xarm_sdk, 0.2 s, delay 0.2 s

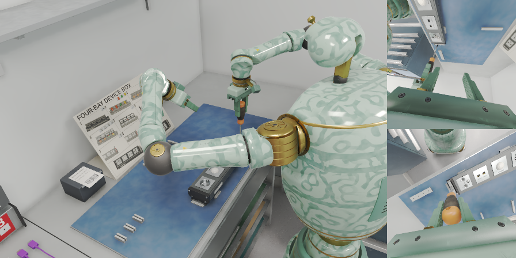R 448 60 212, 1 0 -100, -20 98 0, 33. L 512 254 285, 12 -67 -73, 98 17 0, 55. Base. Camera -416 778 904, 72 -41 -56, -54 -84 -8
right.set_servo_cartesian([448.2, 59.7, 212.4, -179.9, 0.3, -168.3])
right.set_gripper_position(253)
left.set_servo_cartesian([511.8, 254.4, 284.8, -179.7, 42.7, 100.2])
left.set_gripper_position(428)
base.move(0.0, 0.0, 0.0)

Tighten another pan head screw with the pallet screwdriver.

right.set_servo_cartesian([449.8, 61.7, 210.6, -180.0, 0.1, -210.2])
right.set_gripper_position(0)
left.set_servo_cartesian([511.8, 254.5, 284.8, -179.7, 42.7, 100.2])
base.move(-0.1, 0.0, 0.0)
